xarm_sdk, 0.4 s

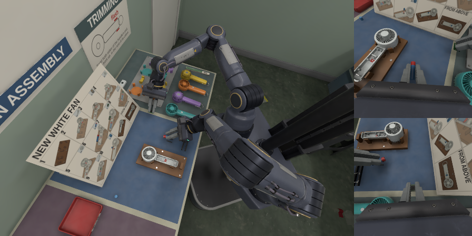R 460 -325 60, 28 50 -82, 87 -49 0, 11. L 407 -177 41, 69 -13 -71, -19 -98 0, 12. Base. Camera 537 106 773, -23 -44 -87, -96 27 12
right.set_servo_cartesian([460.1, -325.3, 59.8, 180.0, -34.7, 60.9])
right.set_gripper_position(83)
left.set_servo_cartesian([407.1, -177.2, 41.0, -179.8, -45.0, -11.2])
left.set_gripper_position(96)
base.move(0.0, 0.0, 0.0)

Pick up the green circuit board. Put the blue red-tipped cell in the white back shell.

right.set_servo_cartesian([460.3, -325.2, 78.9, 180.1, -34.7, 60.9])
right.set_gripper_position(55)
left.set_servo_cartesian([407.0, -91.6, 75.4, -179.9, -45.1, -25.5])
left.set_gripper_position(62)
base.move(0.0, -0.1, 0.0)
